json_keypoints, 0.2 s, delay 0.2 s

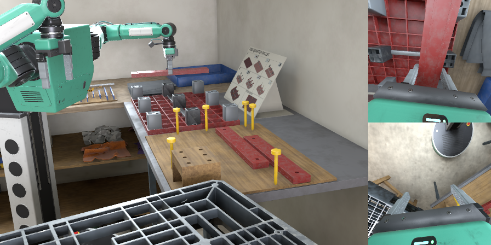R 327 -385 337, 0 0 -100, 0 100 0, 110. L 306 651 165, -1 -1 -100, -41 91 -1, 56. Base. Camera 1043 -1464 576, -29 91 -29, 96 29 -4
{"right": {"points": [326.9, -384.4, 457.4, 326.7, -449.6, 337.4, 326.8, -319.6, 337.3]}, "left": {"points": [306.8, 652.1, 285.4, 290.6, 685.1, 165.0, 321.6, 616.1, 165.7]}, "base": [0.0, 0.0, 0.000]}

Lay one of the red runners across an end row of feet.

{"right": {"points": [326.9, -384.0, 457.6, 326.7, -449.2, 337.6, 326.8, -319.2, 337.5]}, "left": {"points": [271.3, 712.4, 253.0, 254.5, 740.2, 132.9, 286.9, 683.2, 133.0]}, "base": [0.1, 0.0, 0.000]}
